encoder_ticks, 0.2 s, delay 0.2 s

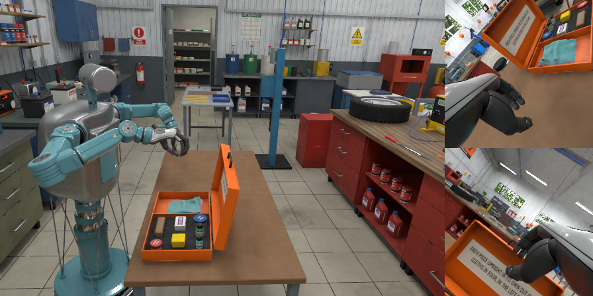R joints 89 76 -61 123 60 -43 45, 557 -265 1142, 52 28 -81, 79 20 58, 27, tips 15 26 124, 21 67 125, 4 67 126. L joints 89 53 -75 129 62 -73 47, 465 139 973, 0 0 -100, -87 50 0, 27, tips 15 -26 124, 21 -68 125, 4 -68 125. Torso joints 258. Base. Camera 789 -1422 1580, -5 94 -34, 100 7 3
3061,2917,1353,3446,2729,1561,2564,27,15,26,124,21,67,125,4,67,126,3059,2648,1194,3511,2757,1221,2583,27,15,-26,124,21,-68,125,4,-68,125,258,0,0,2048

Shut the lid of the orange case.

3059,2917,1351,3439,2732,1566,2558,27,15,25,125,21,67,125,4,68,125,3059,2642,1193,3506,2756,1221,2583,28,15,-25,125,21,-68,125,4,-68,125,258,-33,65,1978
